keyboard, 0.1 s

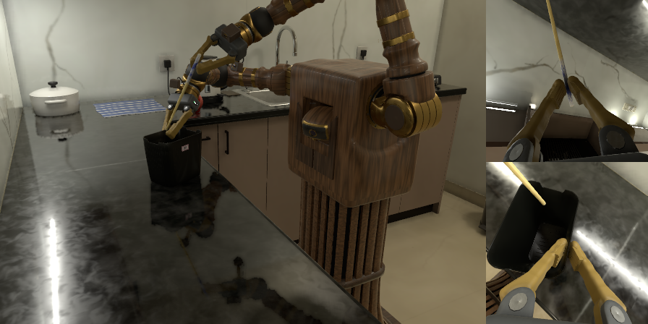R -210 325 1088, -36 71 -61, -82 7 57, 2. L -105 121 964, -71 44 -55, 69 54 -48, 6. Camera 1301, 0 35 93, 100 0 0

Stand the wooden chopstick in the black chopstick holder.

R> x2
